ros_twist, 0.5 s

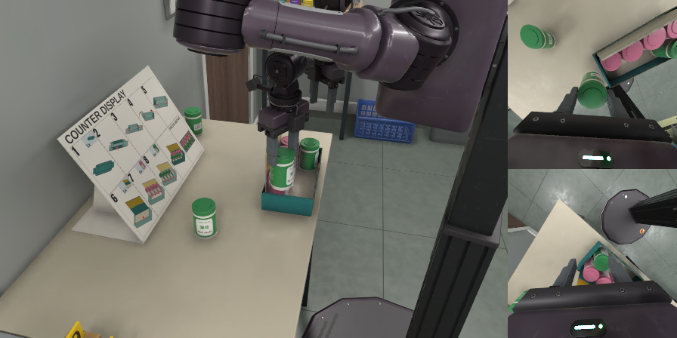R 322 -153 185, 0 0 -100, -87 50 0, 60. L 303 150 193, 0 0 -100, -33 -95 0, 53. Base. Camera -20 898 712, 39 -73 -57, -89 -46 0

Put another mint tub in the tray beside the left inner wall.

right_twist: {linear: {x: 0.001, y: -0.002, z: -0.001}, angular: {x: 0.00, y: 0.00, z: 0.00}}
right_gripper: {position: 0.060}
left_twist: {linear: {x: -0.044, y: -0.145, z: -0.011}, angular: {x: 0.01, y: -0.01, z: 0.37}}
left_gripper: {position: 0.046}
cmd_vel: {linear: {x: 0.000, y: 0.000}, angular: {z: 0.000}}
